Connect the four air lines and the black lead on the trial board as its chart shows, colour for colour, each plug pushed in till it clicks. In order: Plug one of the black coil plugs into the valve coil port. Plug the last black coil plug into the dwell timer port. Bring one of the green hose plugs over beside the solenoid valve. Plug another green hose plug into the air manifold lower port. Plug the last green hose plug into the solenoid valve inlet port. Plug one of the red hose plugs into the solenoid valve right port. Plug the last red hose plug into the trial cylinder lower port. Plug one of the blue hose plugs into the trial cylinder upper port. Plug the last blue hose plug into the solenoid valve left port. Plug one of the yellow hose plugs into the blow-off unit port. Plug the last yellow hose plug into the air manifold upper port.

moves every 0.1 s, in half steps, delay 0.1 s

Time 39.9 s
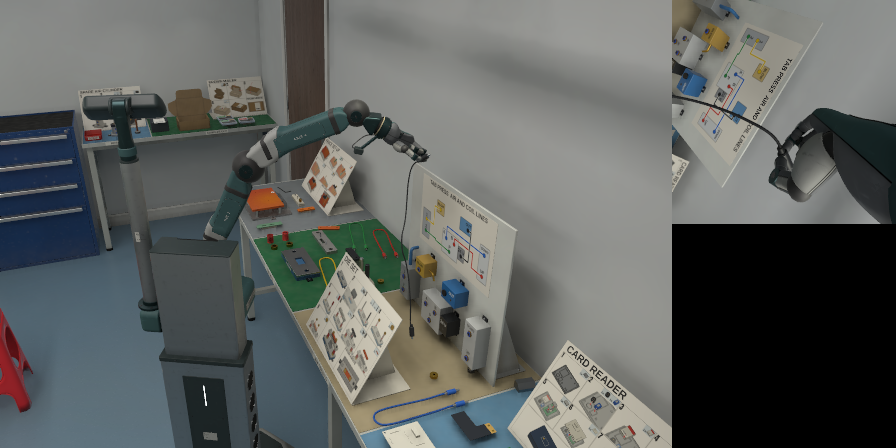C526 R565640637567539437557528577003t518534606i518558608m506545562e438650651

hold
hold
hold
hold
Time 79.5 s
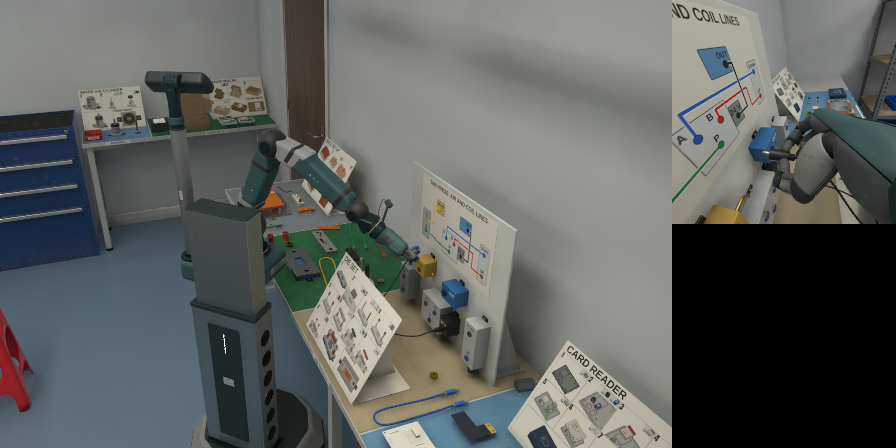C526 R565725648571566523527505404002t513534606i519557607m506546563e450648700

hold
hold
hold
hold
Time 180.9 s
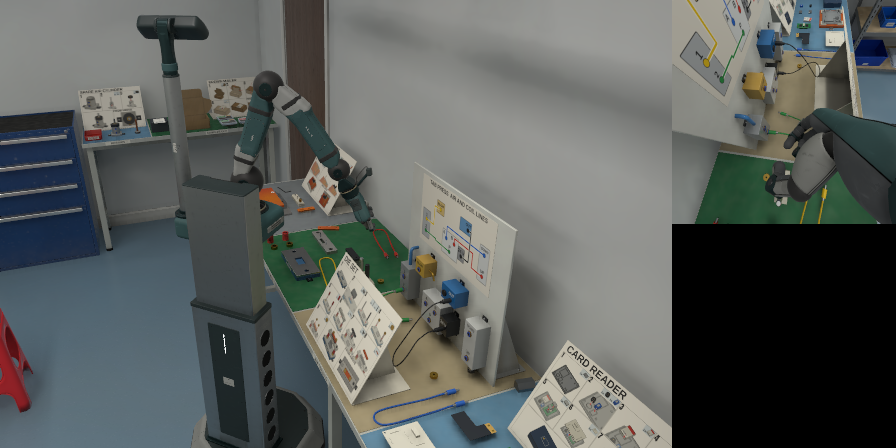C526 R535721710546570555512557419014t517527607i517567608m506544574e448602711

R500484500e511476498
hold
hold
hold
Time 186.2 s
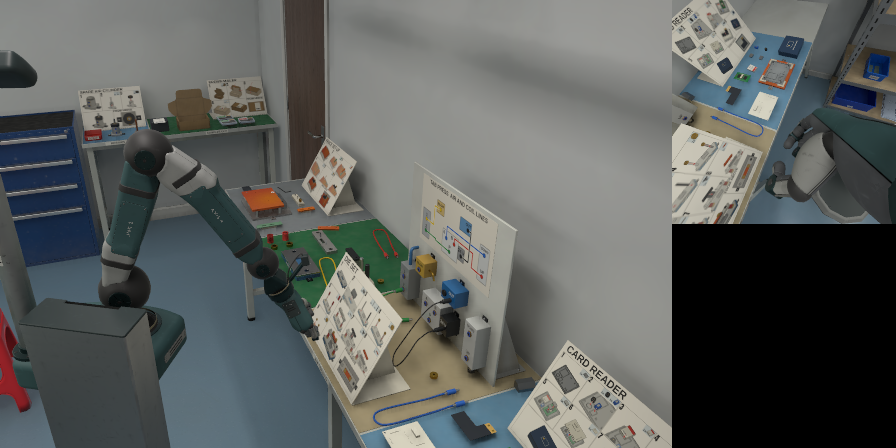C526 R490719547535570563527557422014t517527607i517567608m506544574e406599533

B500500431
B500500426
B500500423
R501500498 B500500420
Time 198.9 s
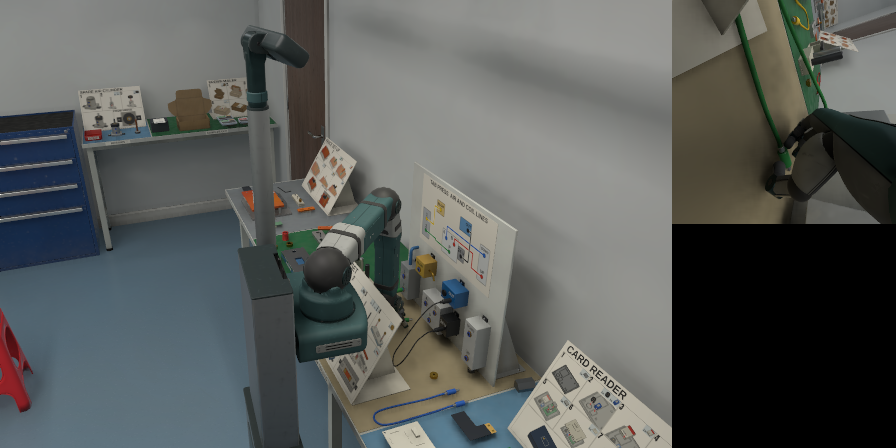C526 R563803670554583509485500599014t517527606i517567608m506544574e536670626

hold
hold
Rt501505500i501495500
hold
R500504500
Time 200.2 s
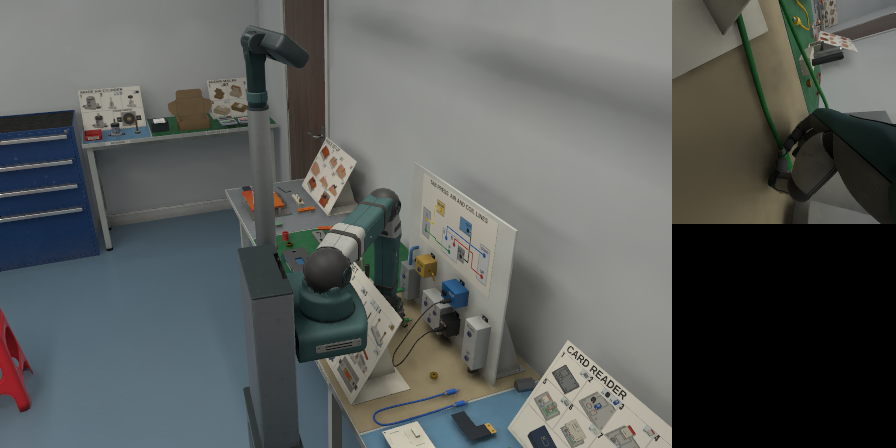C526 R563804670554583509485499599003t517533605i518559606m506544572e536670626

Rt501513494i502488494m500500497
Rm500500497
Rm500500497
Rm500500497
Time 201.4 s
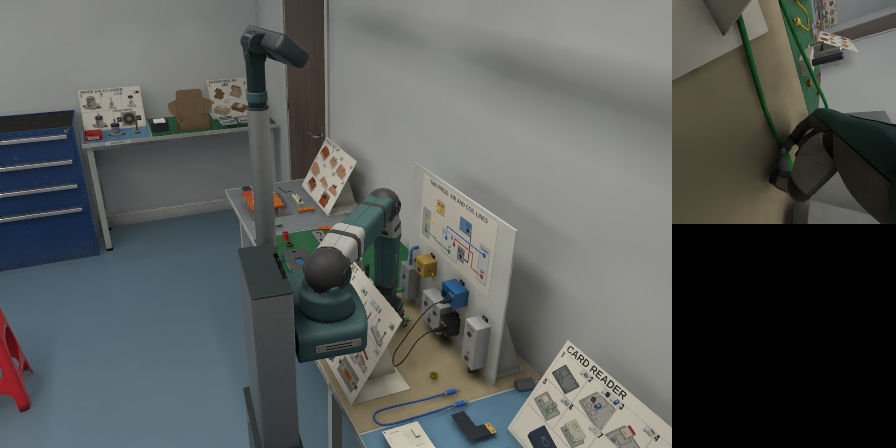C526 R562803670554583509485499599003t517534605i518559607m506544564e536670626

R493470492488494499500t502519489i504480487
R489466487481490499500t502516492i503484490m500501499
R486474482476486500500t501511495i502488493m500501498
R485484479471482499500t501509496i501490494
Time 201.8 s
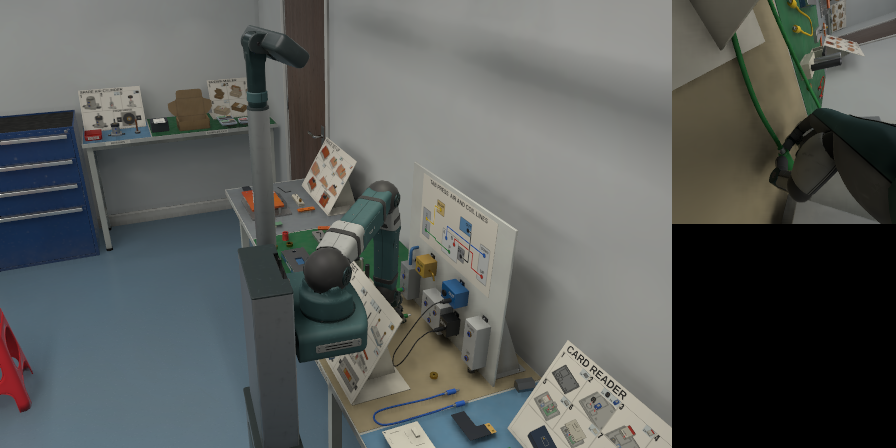C526 R561797668555584504479509597002t518534606i519558607m506545562e534660625

R486488475471482499500m500500499
R487490471470482500500t502512495i503488493m500500501
R492488467470480500500t501511495i502489494
R499484460473480500500t501513494i502487492
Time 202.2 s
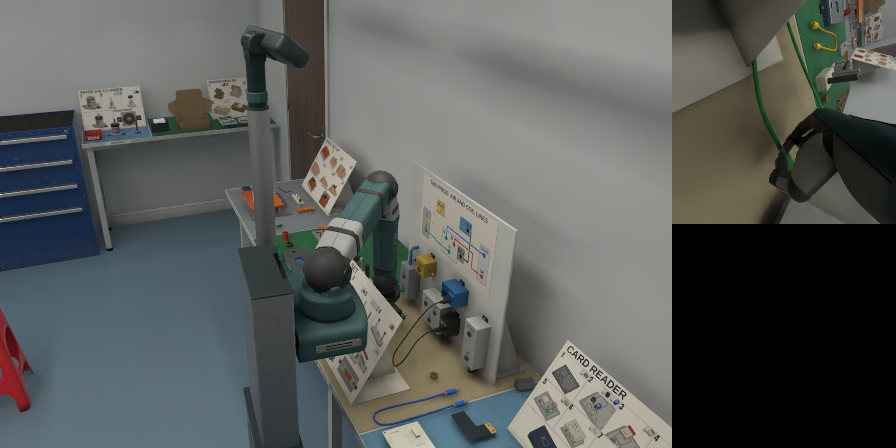C526 R557795661555583493466530589003t518534606i522558608m506546562e533654624

R510482453477484498500t502515492i499485490
R518482451482486497500t502511494i502488492
R520486463487490498500t501509496i502489494
R520492475491494499500
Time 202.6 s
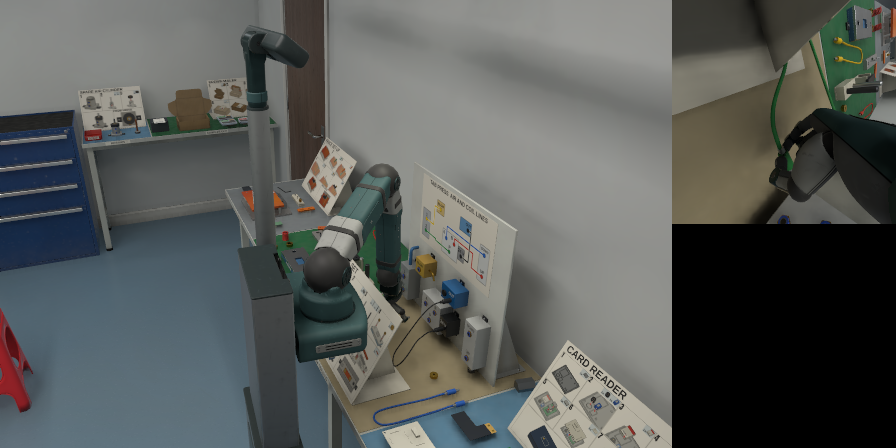C526 R560791652558580487457544579003t518534606i519558608m506546562e535648620

R514496488
R506498495497500500500
Rm500499500
hold
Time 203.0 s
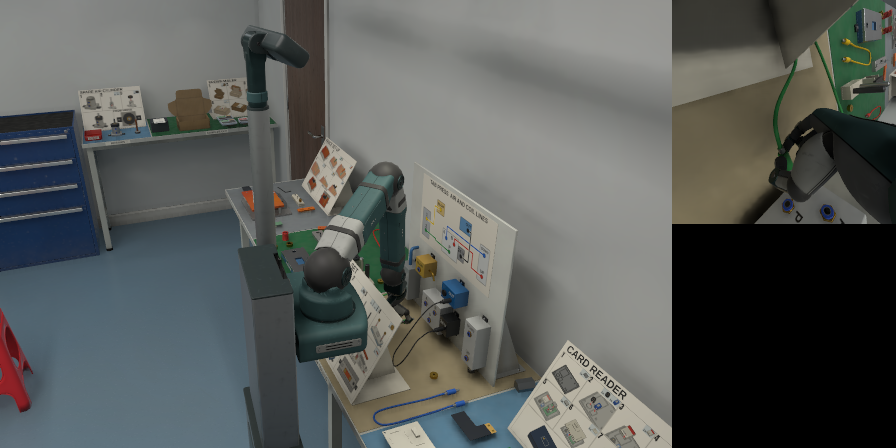C526 R562790649558580486456546577003t518534606i519558608m506546562e536648619

R503500500t501511495i502489493
R510500497500502500500t501513493i502487491
R518500493499506502500t501512494i502487492
R527502490496508502500t500509496i500490494
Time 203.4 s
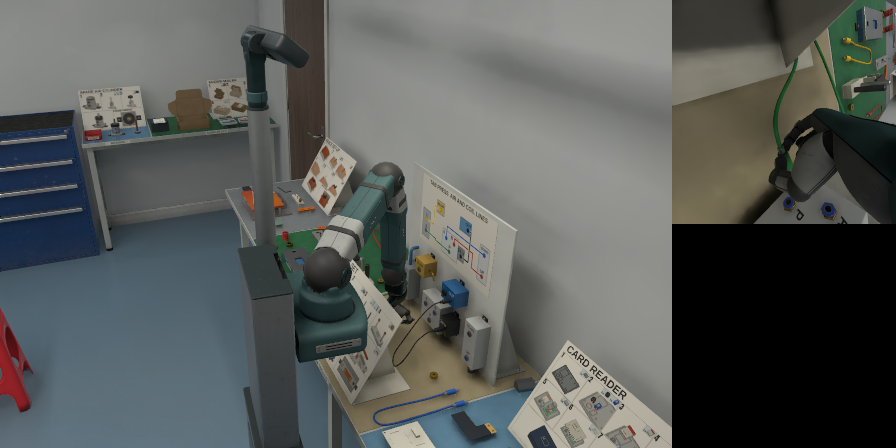C526 R563790649558580485457547577002t518534606i521558608m506545562e538648619

R535502493496508502500t501510495i500489493
R536502499496508502500
R532500504499506502500t501510496i502490494
R525500503500504500500
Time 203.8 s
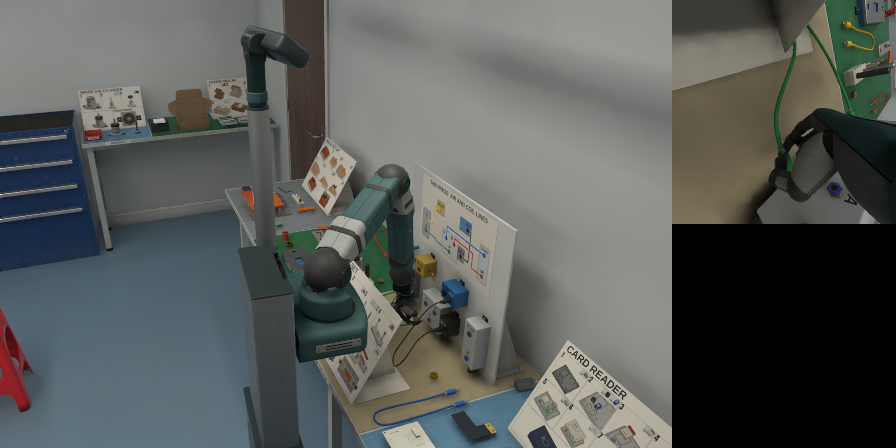C526 R570791648555581479460548578003t518534606i519558607m506545562e542649617

R518500503500504500500
R510500503
hold
hold
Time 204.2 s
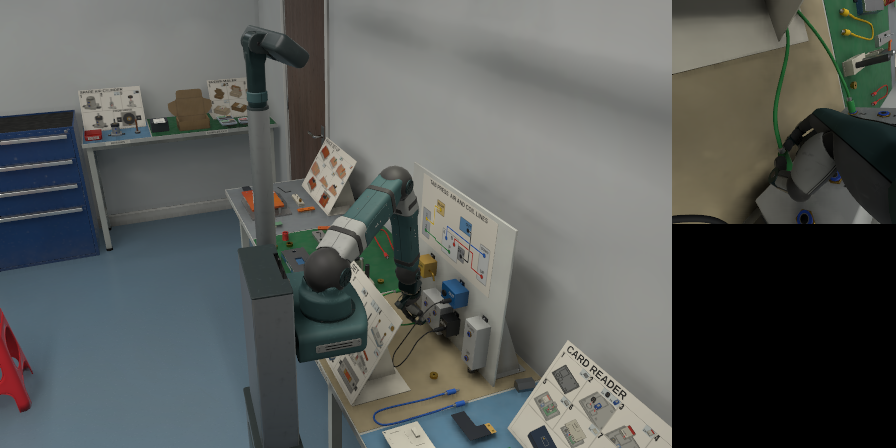C526 R574791649555581478462548579003t518534606i518558607m506545562e543650616

hold
R498498499497496500500
R500498500493494502500
R502500501
R503500502
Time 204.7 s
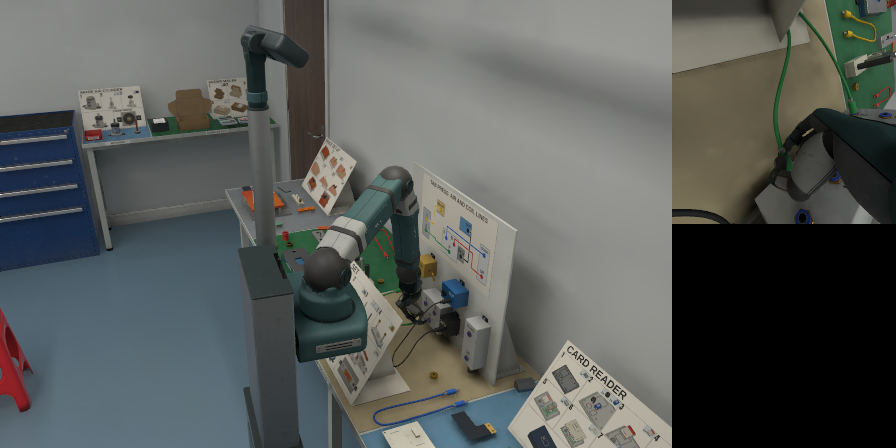C526 R574791648555580477460549577003t518534606i518558607m506545562e543650617

R505500504
R506500502
R508500503t500512494i503487493
R509500504t499514493i503485491
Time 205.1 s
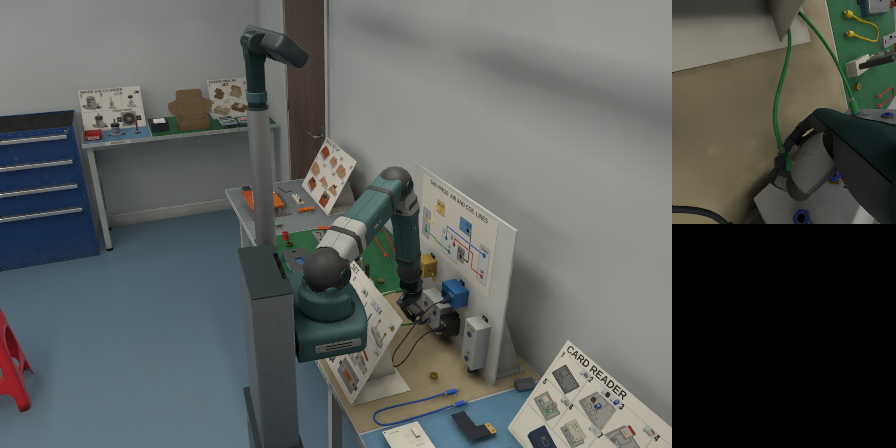C526 R574791649555580477460550577003t519534606i518558607m506545562e543650616

Rt500516491i504484489
Rt500518490i504482488
Rt500520488i504480486
R506498505t500521488
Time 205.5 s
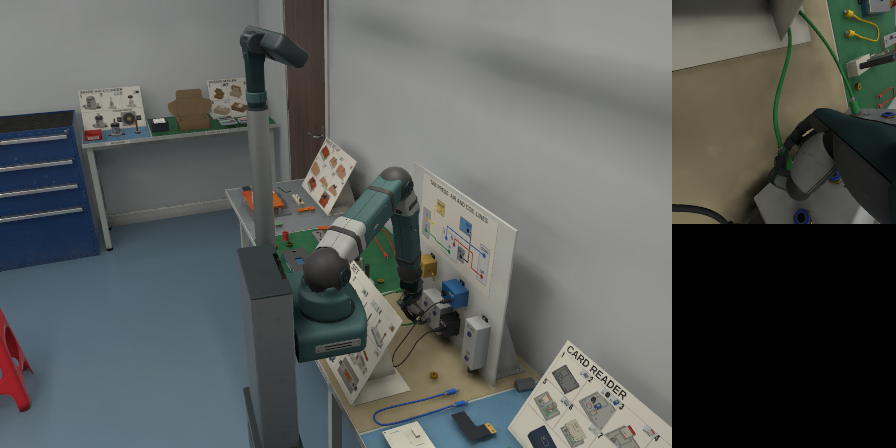C526 R574791649555580477460550577002t520534606i518558607m506545562e543650616

R505498504500500500500
R495498504500498500500i504479485
R482496501499494502500
R469492502496490502500
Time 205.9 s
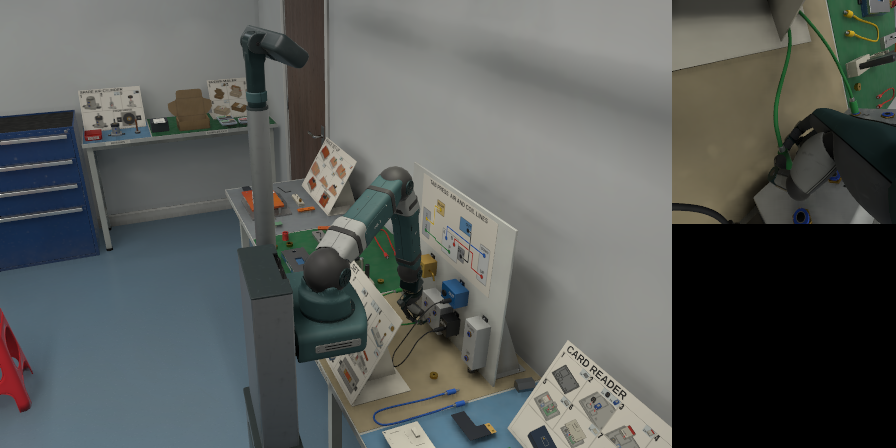C526 R574791649555580477459550576002t519535606i519558607m506545562e542649617

R465488507493488502500t500518489i504481486
R470490510493490502500t500515492i503483489
R480492510496492502500t499510495i502487492m500501499
R491494506t499508496i502489494
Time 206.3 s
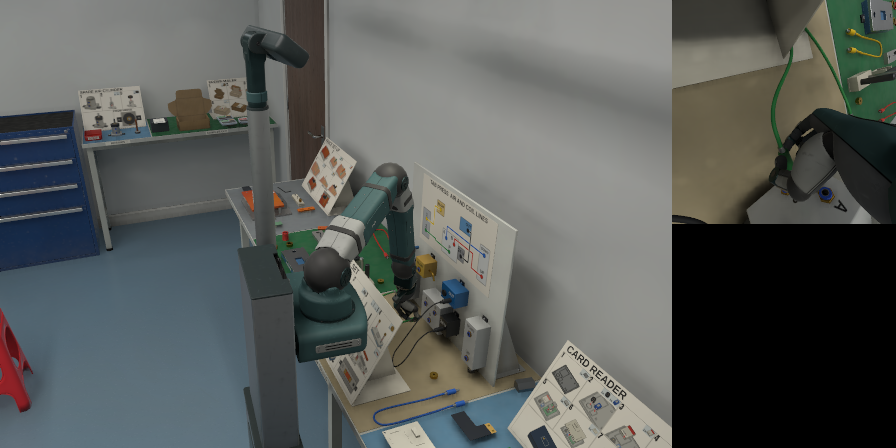C526 R568789650555580478453552571002t518535606i519558607m506545562e539648618

R496498502
Rt501509495m500500501
R500500500i500489493
Rt501509496
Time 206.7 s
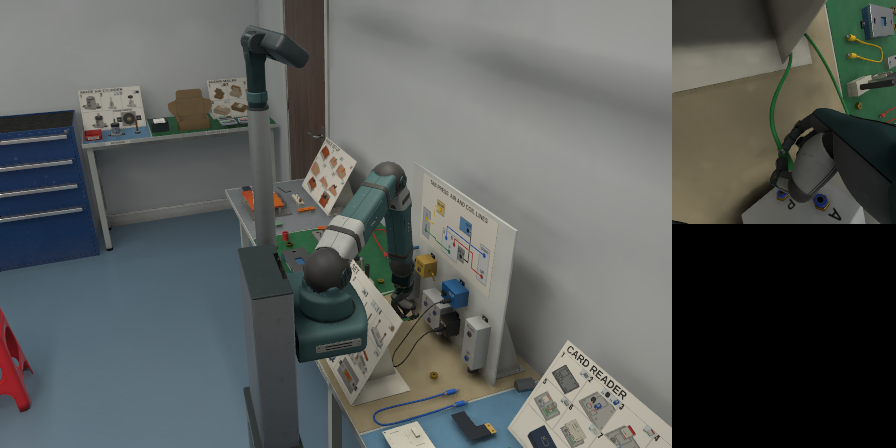C526 R567788651556580478452552570003t517534606i519558608m506546562e538647618

Rt501509496
hold
hold
hold
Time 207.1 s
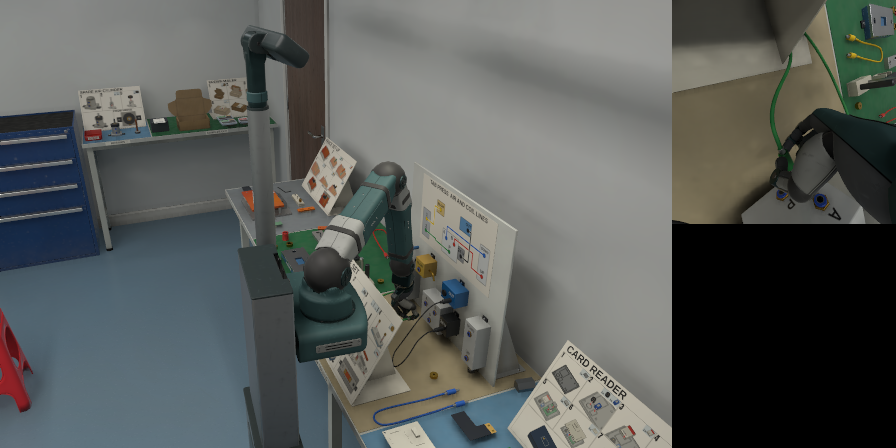C526 R567788651556580478452552570003t517534606i518558608m506546562e538647618

hold
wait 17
R501500498
R506504492503504500500
R512508487506510499500
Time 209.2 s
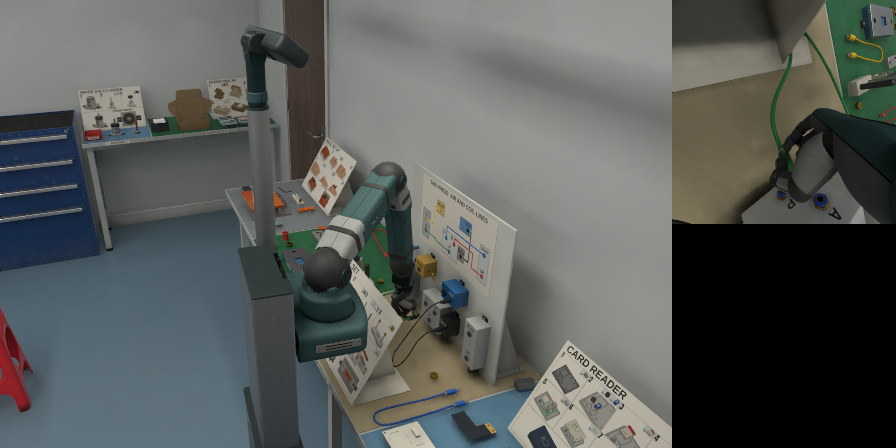C526 R567788650555580478452552571003t517534606i518558608m506546562e538647618

R519512487508514499500
R524512488510514497500t502511495i503487492
R522508494506510499500t502514494i503485490
R516502499503506500500t502516492i504483488
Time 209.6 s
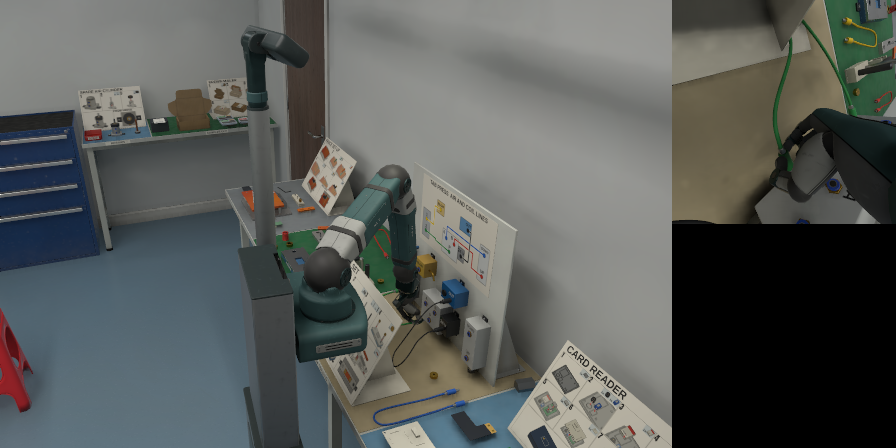C526 R571791648554581477460549578003t518534606i518558608m506546562e542649617

R509500501t502518490i504482487
Rt501514493i503485490
Rt500510496i502488493m500500499
Rt500509496i502489493
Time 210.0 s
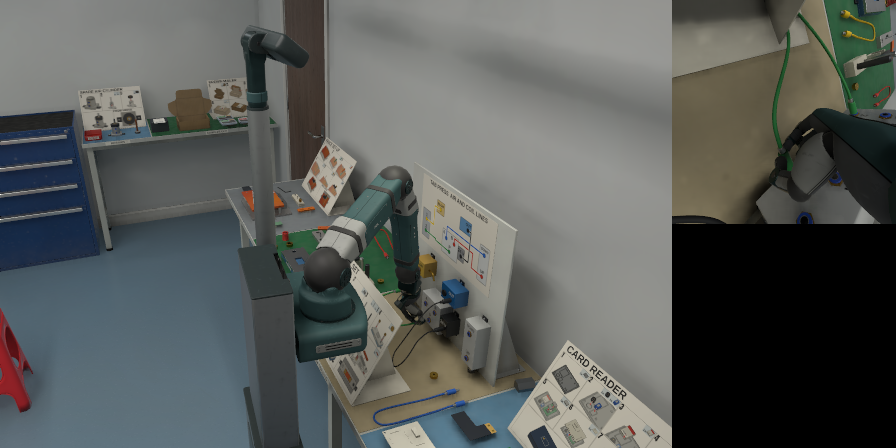C526 R573791648554581477461548579003t518534606i518558608m506546562e542650617

R500500500
R503500502t501511495i503487492m500500501
R505500504500498500500t500509496i502489493
R505500504
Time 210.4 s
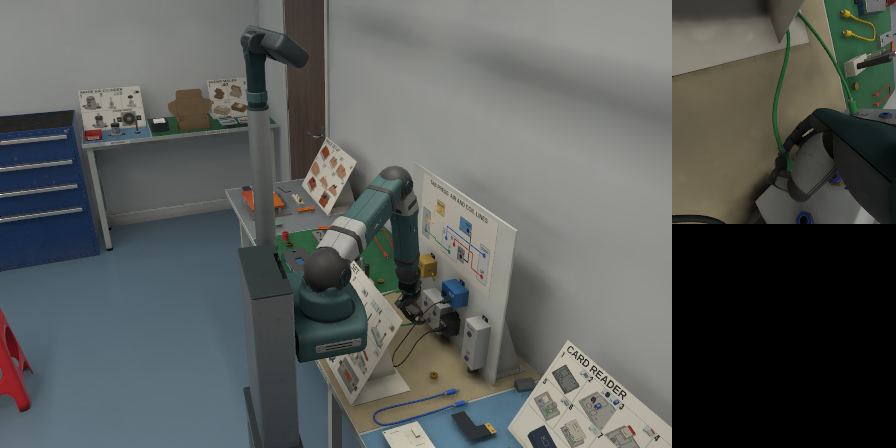C526 R573791649554581477461548578003t518534606i518558608m506546562e542650617

R506500502499500502500
R506500502
R506500502500500500500
hold
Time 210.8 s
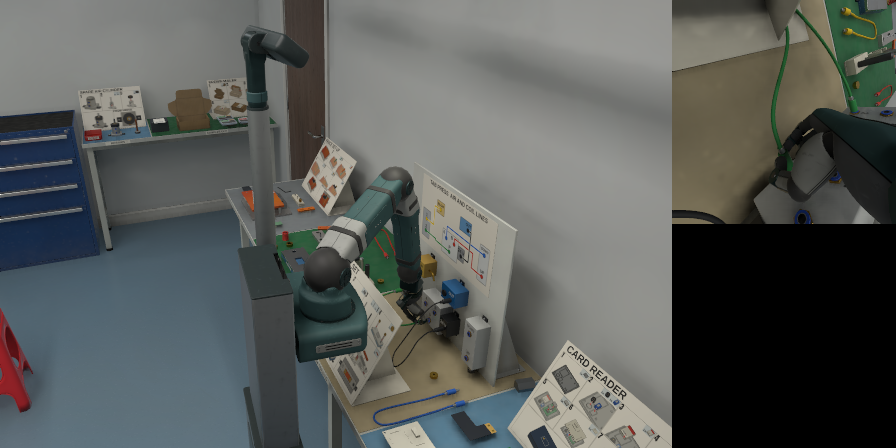C526 R574791649554581477461549578003t518534606i518558607m506546563e543650617

R506500502t500511495i503487492
Rt501514494i504485490
Rt501516492i504484488
R503498502t501518491i504482487
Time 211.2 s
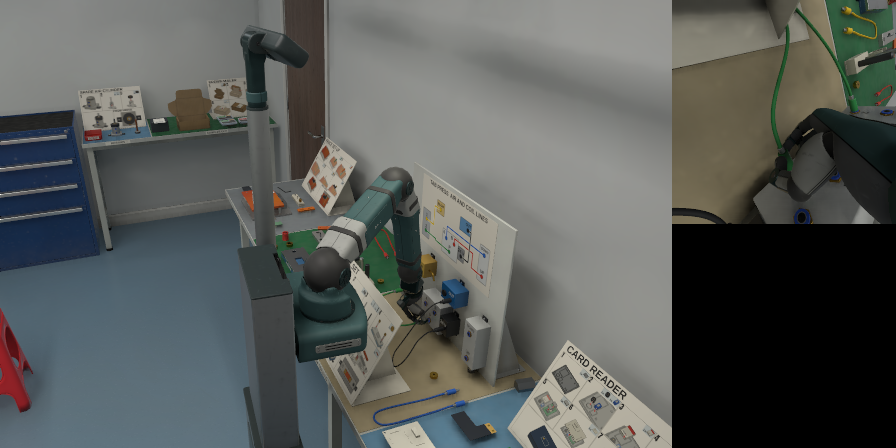C526 R575791649554581477461549578003t518534606i518558607m506546563e543650617

Rt502520489i505480485
Rt502521488i505479484
hold
hold
hold
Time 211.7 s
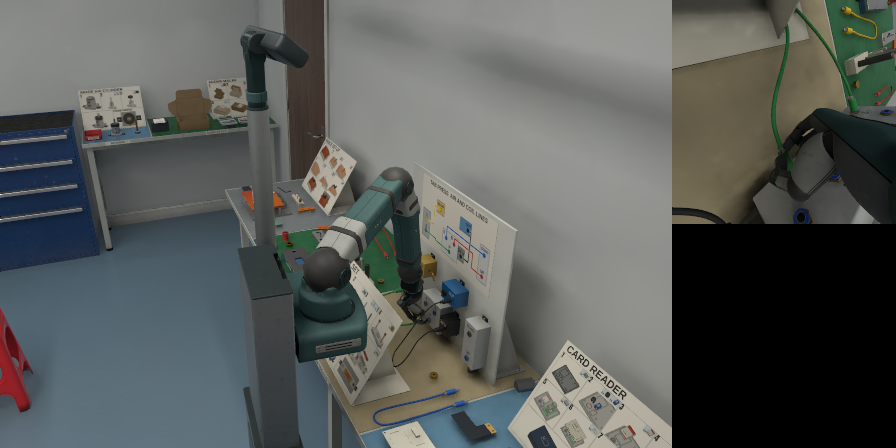C526 R575791649554581477461549578003t518534606i519558607m506546563e543650617

R505498504
R508498503
R509498504
R511498505500502500500
R511498505
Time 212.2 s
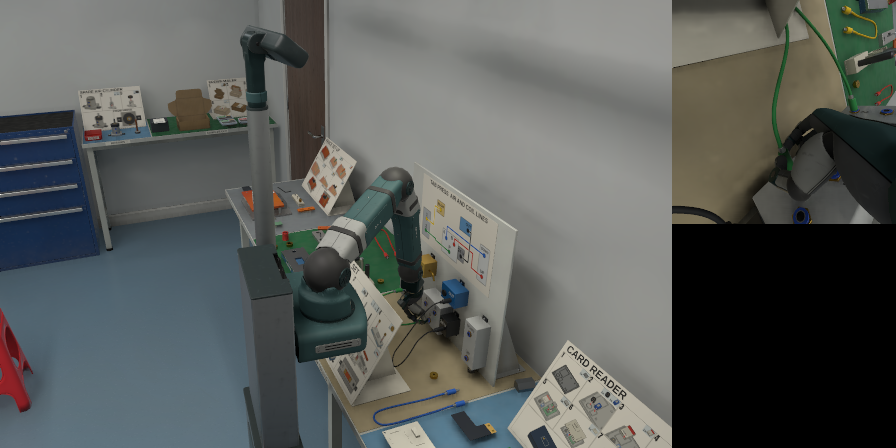C526 R575791649554581476461549578002t518535606i519558607m506546563e543651616

R510496507
hold
hold
hold
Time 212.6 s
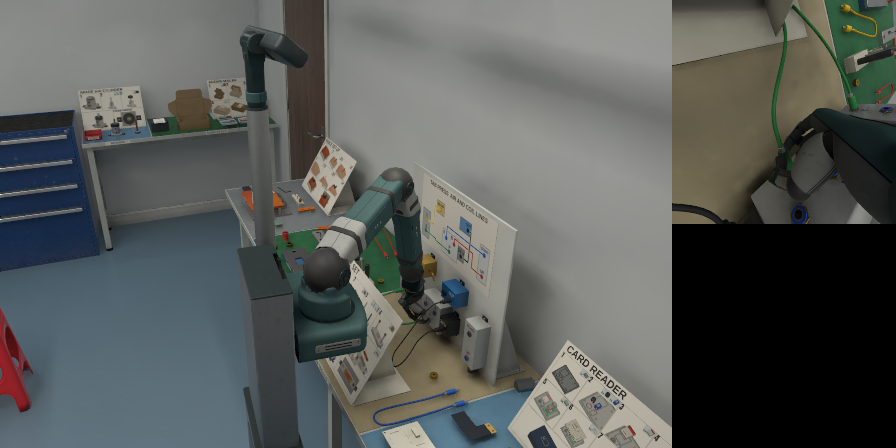C526 R576791650554581476461549578002t519535606i519558607m506546563e543651616

R511496505
R515494506
R517494510503502500500
R519494511t500519489
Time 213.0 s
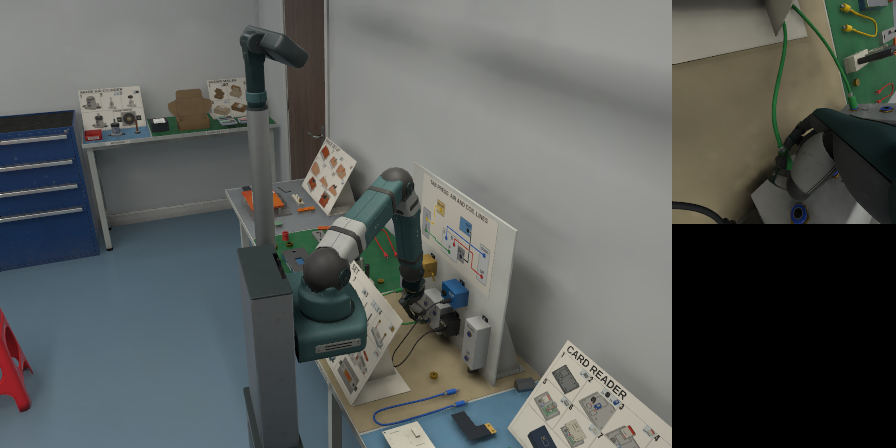C526 R576791650554581476461550578002t519535606i519558607m506546563e544651616

R522494514t501521487i504480486
R524494515
R521494513503502500500
R519494511
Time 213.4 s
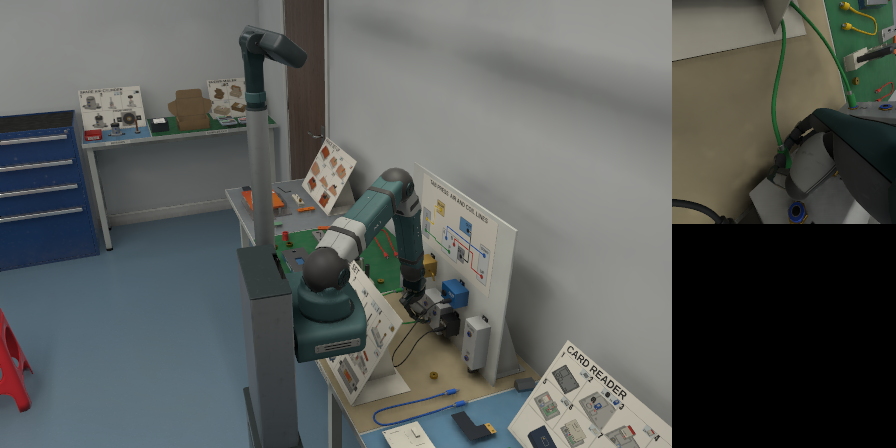C526 R577791650554581476461550578002t522536605i519559608m506546563e544651616

R518494513
R517494515
hold
R518494513
R516496509
